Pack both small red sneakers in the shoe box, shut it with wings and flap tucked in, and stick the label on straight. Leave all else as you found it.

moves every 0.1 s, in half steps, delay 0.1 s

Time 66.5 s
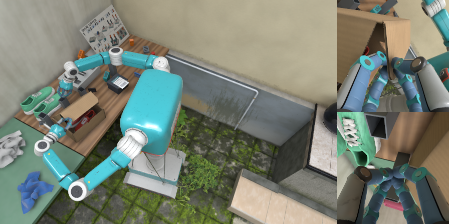C555 R340782473456584469540487409000t500492621i509500623m500504624r491500623e426741525 L366765417530520593495403522000t500504621i510500624m500491623r491500623e405772323

L503500501500498506500t500496498i491499495m500507496r508499496
L504494500495500493500t500501500i501500500m500499500r499500500
L506486498489500483500t500502500i502500500m500498500r498500500
Rr503500498 L507484497484500476500t500503500i503500500m500497500r497500500
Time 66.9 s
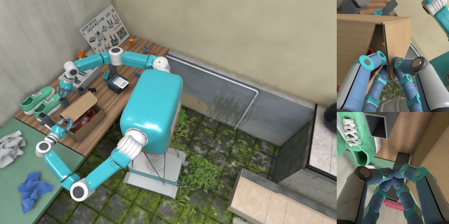C555 R340782473456584469540487409000t500492621i509500623m500504623r491500623e426741525 L366766417530519594498402521003t500506622i512500625m500490623r490500623e405772323

L507482497485500472500t500504500i502500499m500496500r496500500
Rm500495497 L507482497485500472500t500514501i510500498m500488500r487500500
Rt500504498i492500495m500489493r509500494 L506484498485500472500t500516501i513500497m500488500r483500499
Rt500509496i486500491m500483489r515500491 L504482499484500470500i513500498m500490500r483500499
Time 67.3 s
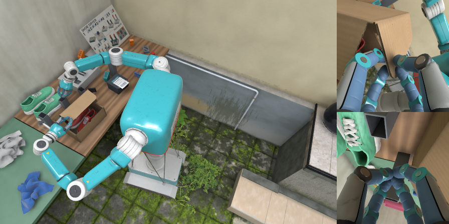C555 R340782473456584469540487409000t500492621i509500623m500504623r491500623e426741525 L368763417534523591479407531013t500512622i516500624m500485623r485500623e403768322

Rt500506498i490500494m500487492r511500494 L502480499484500470500i506500500r487500499
Rt500500501i499500500m500495498r502500499 L500478500485500472500i501500501
L500478500485500472500t500501500i498500501r499500500
Ri499500499m500495497 L500476500485500472500r505500501
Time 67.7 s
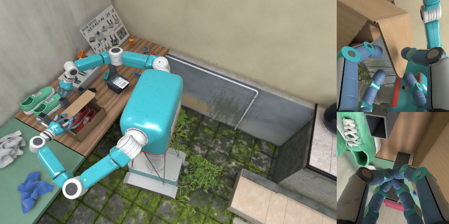C555 R340782473456584469540487409000t500493621i509500622m500504623r491500622e426741525 L368758417540526588457420543035t500524623i527500623m500475623r468500622e399761323

L502480499487500477500r507500501
L502486499492500486500t500502500i501500500m500498500r504500501
L502492499497500493500
Ri497500499
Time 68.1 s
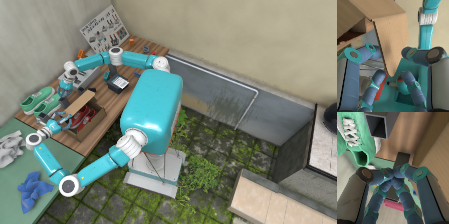C555 R340782473456584469540487409000t500493622i510500622m500504623r490500623e426741525 L368755416544526586446431548036t500525623i525500623m500475623r473500623e398759324

Rt500501499
hold
Rt500502500
Rt500502500
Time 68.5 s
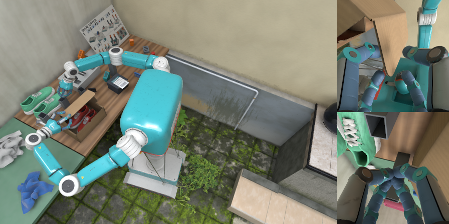C555 R340782473456584469540487409000t500493621i510500622m500504623r490500623e426741525 L368755417544526586445432549039t500526623i527500623m500473623r473500623e398759324

hold
L501498497t500502500i502500500m500498500r498500500
L494496485
L486494471t500504500i504500500m500496500r496500500
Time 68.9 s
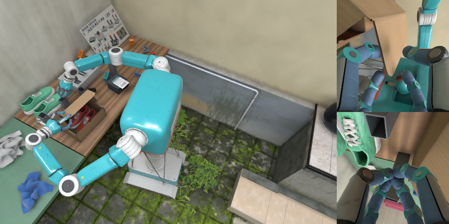C555 R340782473456584469540487409000t500493622i510500623m500504623r490500623e426741525 L368755416544526586445432549040t500527623i527500623m500473623r473500623e398759324

L477486458497498503500t500512500i512500500m500488500r488500500
L471476453492498507500t500519500i519500500m500481500r481500500
L477460468481496516500t500525500i525500500m500475500r475500500
Ri496500498 L486450492469494525500
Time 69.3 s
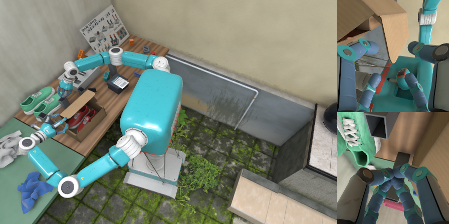C555 R340782473456584469540487409000t500493622i510500623m500504623r490500623e426741525 L362752407542532585447432551069t500542623i541500624m500459624r459500624e397752322

L493444509467492530500
L497446519467492530500
Ri496500499 L504456531464492529500
L511464543465492531500
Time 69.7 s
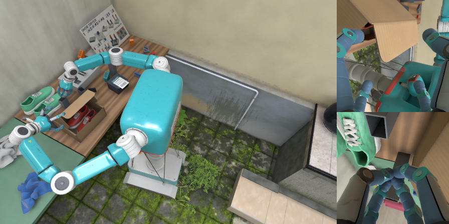C555 R340782473456584469540487409000t500493622i510500622m500504623r490500623e426741525 L360742409529556577457436563098t500556623i555500623m500445624r444500624e395740323

L519476555467492530500
L525486563467492530500
L524490568467492530500
L525490570466492528500
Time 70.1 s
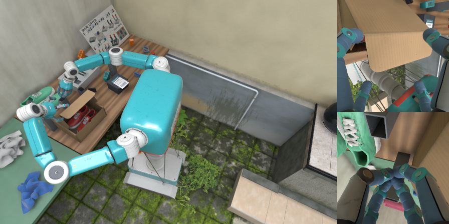C555 R340782473456584469540487409000t500493622i510500623m500504623r490500623e426741525 L363738420509579560466446577099t500557623i556500623m500444623r444500623e390727331

L527490569466492528500
L526492567465494531500
L527492569465494531500
L524492568469492530500
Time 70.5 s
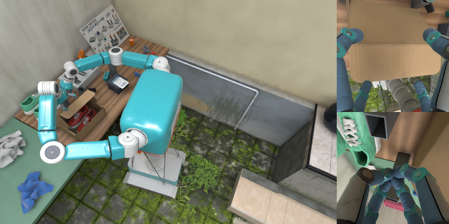C555 R340782473456584469540487409000t500493622i510500623m500504623r490500623e426741525 L367737435487592537472461588099t500557623i556500623m500444623r444500623e386715349

L520494552475494523500
L515494533482496515500
Rr504500498 L508496516492498507500
hold
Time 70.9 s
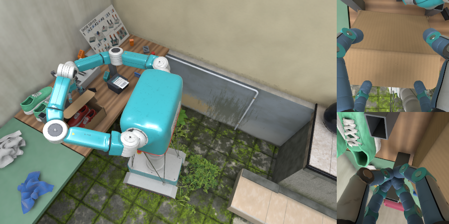C555 R340782473456584469540487409000t500493622i510500623m500504623r490500623e426741525 L371736446469594517473474593099t500557623i556500623m500444623r444500623e387707368

L502498499500500500500
hold
R502498499 L502498499
R501508497e497498497 L502504495500508500500
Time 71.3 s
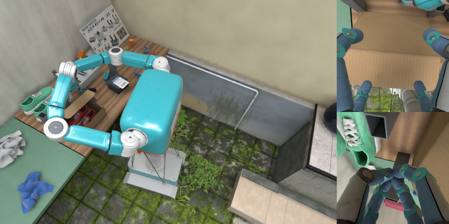C555 R340783473456584469540487409000t500493622i510500623m500504623r490500623e426741525 L371736447468593516473475593099t500557623i556500623m500444623r444500623e387706369

R500522496500502500500 L502514488500514500500
R499538492500504500500 L503526486500512500500
R498552490500506500500i496500498 L506534489500508500500
R498558490500506500500 L510540492
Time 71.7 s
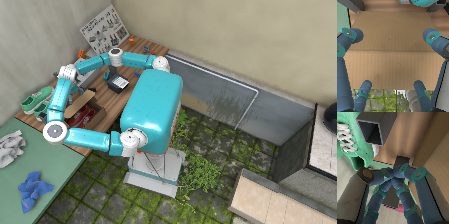C555 R339791471456584470538487408000t500493622i509500623m500504623r490500623e426744524 L371742445470593519481475595099t500557623i556500623m500444623r444500623e386710365

R500556489500506500500 L512540493
R505546490500504500500 L514542492
R506532489500504500500 L515542490
R509520490 L523542487
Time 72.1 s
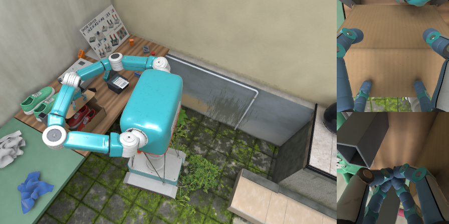C555 R340802469455584471534487407000t500493622i509500623m500504623r490500623e426750521 L374752443469593519481475595099t500557623i556500623m500444623r444500623e385715362

R509508490 L526546485
L519550488
R505500496 L510552494e496524489
L504554499e496524495
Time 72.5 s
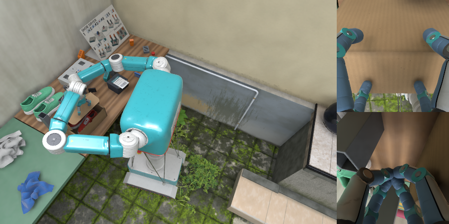C555 R340803469455585471534487407000t500493622i509500623m500505623r490500623e426751521 L378763441470593519481475595099t500557623i556500623m500444623r444500623e384720360

Ri497500498 L500556500500500500500
L495554504
Rt500502499 L488552509499500498500
L483552511496500495500
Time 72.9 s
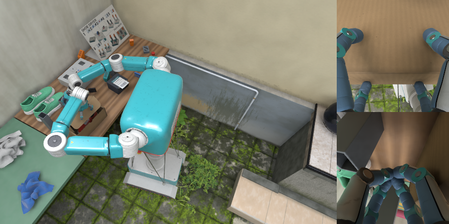C555 R340803469455585471534487407000t500493622i509500623m500505623r490500623e426751521 L377774441471594518481476595100t500557623i556500623m500443623r443500623e383725360

Rm500495497 L483552511495500493500m500501500r501500500
L490552506
L500548500499500496500
L512536493494500490500m500503500r503500500
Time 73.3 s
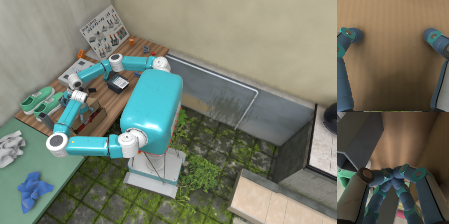C555 R340803469455585471534487407000t500493622i509500623m500505623r490500622e426751521 L375785443475595516480479596102t500557623i558500623m500441623r441500623e383732362

L519526488489500483500
Rt500503499 L520520486483500474500t500498501m500504501r504500501
Ri497500498r505500498 L520514486479500469500i495500501m500505501
L515518490483500472500i495500501r505500501
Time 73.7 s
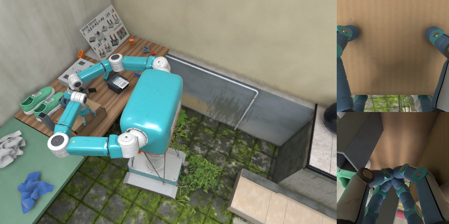C555 R341803468455585471534487407000t500494622i509500623m500505623r490500623e426751521 L379791440491599505478493597102t500559623i560500623m500443623r443500623e383735365

L512524493484500476500t500493501i491500502m500508501r508500501
Rt500502499 L510524494489500483500t500490500i486500501m500512500r512500500
L507516497494500491500i487500501m500511500r511500500
L506508498t500495500i490500500m500505500r505500500
